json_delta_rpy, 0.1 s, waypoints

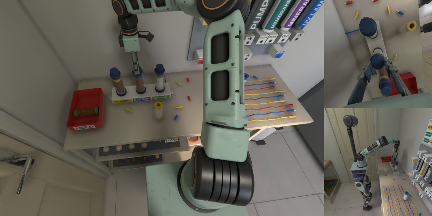R 581 177 225, 0 0 -100, -100 1 0, 38. Base. Head -8 57. Camera -10 126 741, 54 -7 -84, -13 -99 0

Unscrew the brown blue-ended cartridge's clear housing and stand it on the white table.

{"arm": {"position": {"x": -1.5, "y": -1.8, "z": 0.1}, "rotation": {"roll": 0.3, "pitch": 0.4, "yaw": 39.4}, "grip": 0.00}, "base": {"forward": -0.1, "left": 0.0, "turn_left": 0.0}, "head": {"pan": 0.2, "tilt": -0.3}}
